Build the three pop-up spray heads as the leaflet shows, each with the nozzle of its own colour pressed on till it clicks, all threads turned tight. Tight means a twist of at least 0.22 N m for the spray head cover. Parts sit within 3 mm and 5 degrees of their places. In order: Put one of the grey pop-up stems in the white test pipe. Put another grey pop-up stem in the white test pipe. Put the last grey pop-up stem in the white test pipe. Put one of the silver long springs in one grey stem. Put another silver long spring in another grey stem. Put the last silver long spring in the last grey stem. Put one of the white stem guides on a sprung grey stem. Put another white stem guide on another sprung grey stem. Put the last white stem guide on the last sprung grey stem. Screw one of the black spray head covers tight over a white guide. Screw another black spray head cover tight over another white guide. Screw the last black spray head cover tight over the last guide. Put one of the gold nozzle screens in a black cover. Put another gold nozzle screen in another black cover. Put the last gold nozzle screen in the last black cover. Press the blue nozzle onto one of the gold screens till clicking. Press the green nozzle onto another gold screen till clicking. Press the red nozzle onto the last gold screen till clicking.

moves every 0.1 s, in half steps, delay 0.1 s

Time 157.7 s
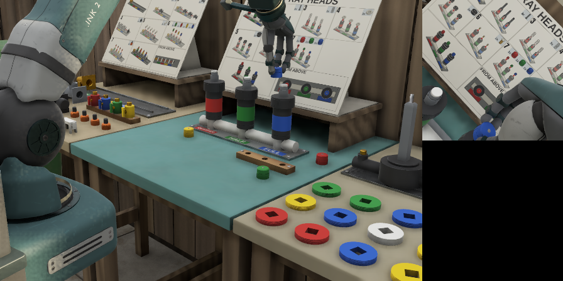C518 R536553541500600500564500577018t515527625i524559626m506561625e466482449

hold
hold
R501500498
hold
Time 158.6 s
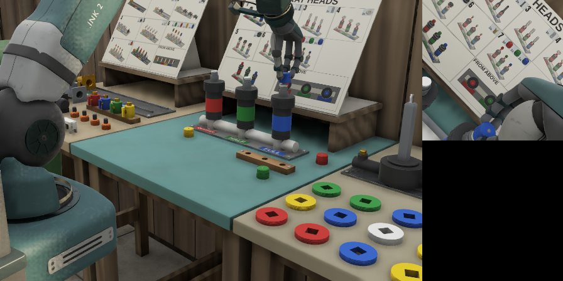C518 R540555539500600500566500575018t515527625i524559626m506561625e468483449

hold
R500502500502504501500
R500502500502504501500
hold
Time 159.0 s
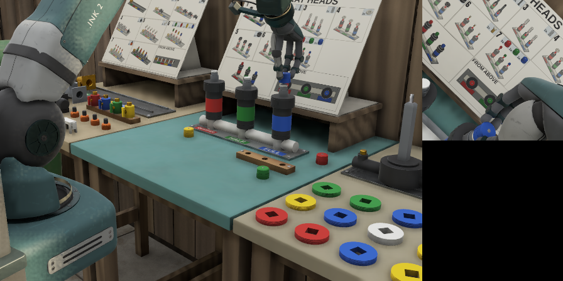C518 R540555539498600502568500574018t515528625i524559626m506561625e468483449

R499500502501502502500
R499502502501504502500
R500504500
R500506500502502501500
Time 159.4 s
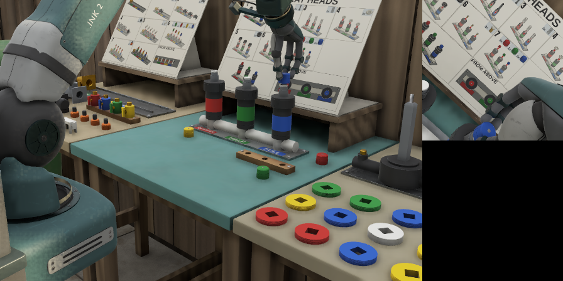C518 R540556539497600503569500572018t515527625i524559626m506561625e468483449

R500510500
R500514500
hold
R500504500
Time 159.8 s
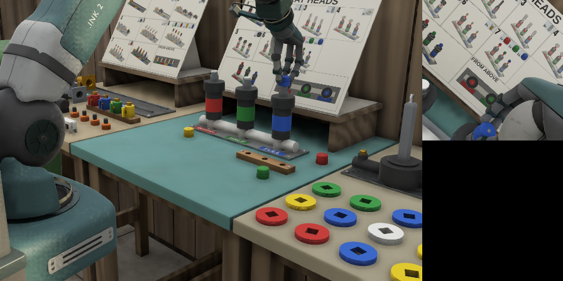C518 R540558540497600504570499572018t515528625i524559626m506561625e468483449

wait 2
R500504500t504527490i497484493m500489495
Rt506541480i496477489m499482491
R500508500t506544478i495475488m499480490
R500510500
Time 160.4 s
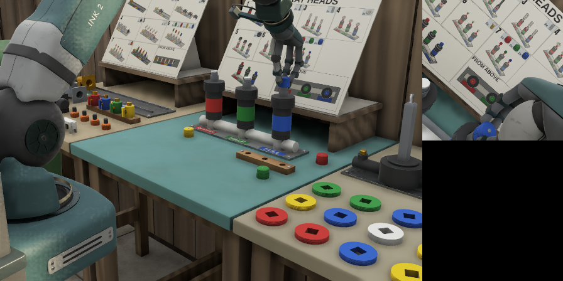C518 R540558539497600504570499572017t515528624i523559626m506561625e468483449

R501514498
R501518498
R499522498
R498526499
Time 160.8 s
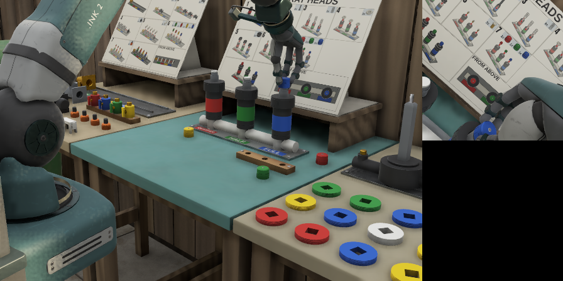C518 R540559539497600504570499572015t515529624i525558625m505561625e468483449

R499530498
R499534498
R499532498i494478489m500480489
R499534498
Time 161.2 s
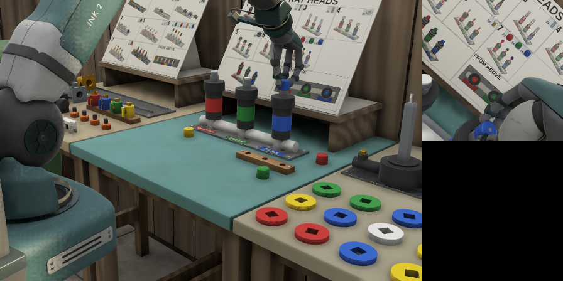C518 R539560539498600505570498572015t515530624i525558625m505561625e468483449

hold
hold
R498524501
R499514504
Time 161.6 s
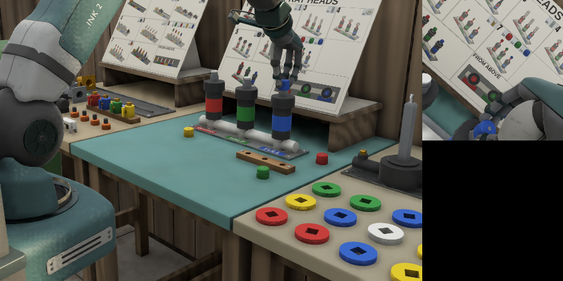C518 R540560539498600505570498571016t516530624i526559625m509562625e468483449

R499508504
R499504504
R499502502
hold
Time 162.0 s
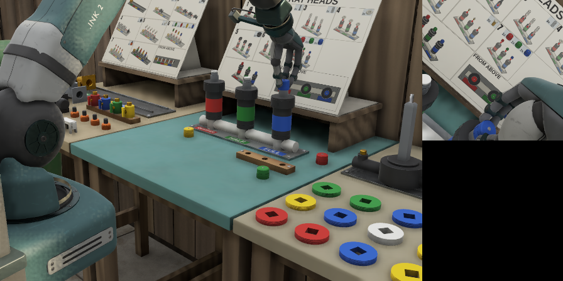C518 R540560539497600504570499571016t515530624i526559625m509562625e468484450

hold
R499504502t504527490i496486495m497486494
R499506502t501505499i499498499m499497499
Rt500498500i500502500m500502500
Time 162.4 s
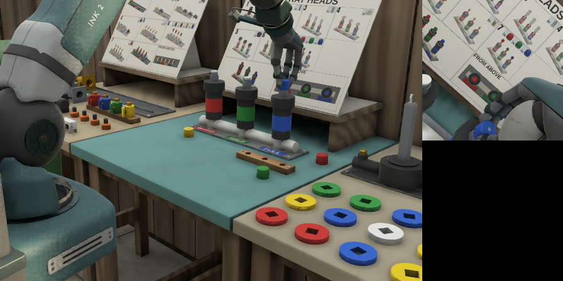C518 R540560539497600504570499572016t515530624i526559625m509562625e468484450

R500504500t500497500i500504500m501504500
R499486498t500494500i501510500m501508500
R497468489t501485499i500520499m500517499
R486466457500502500500t501488500i498516500m498514500
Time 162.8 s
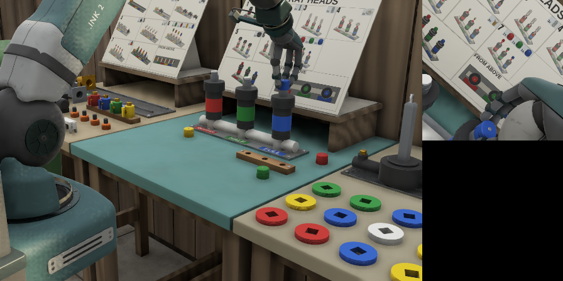C518 R539559539497600504570500572024t515526624i526563626m510567625e468483449

R476480425498502499500t500493500i497509500m497507500
R471496406499502498500t500500501i498501500
R470512401497504497500i499499500m499498500
R472528404
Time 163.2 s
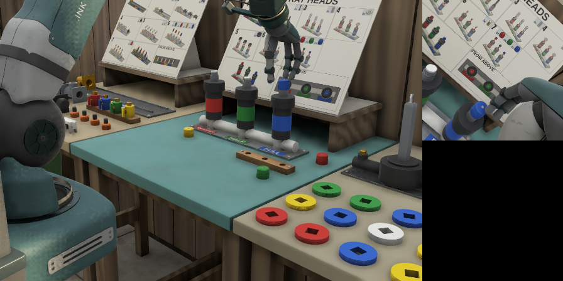C518 R535555526498600503571499571049t515515624i524578625m507579625e461476440

R472542408496504499500t500501500
R476558417496504499500m499499500
R478572428496504499500
R483584440498504499500
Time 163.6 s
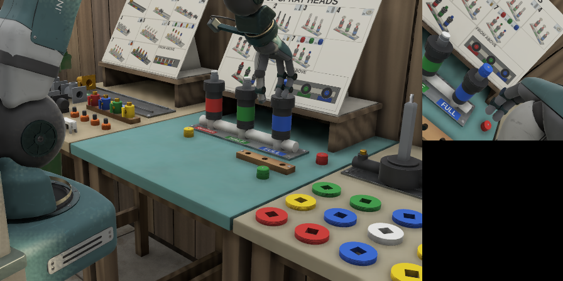C518 R529563508500600502573499568046t515516625i524578625m507578625e454471430

R488590451498504499500
R492596467
R495594480
R499574489
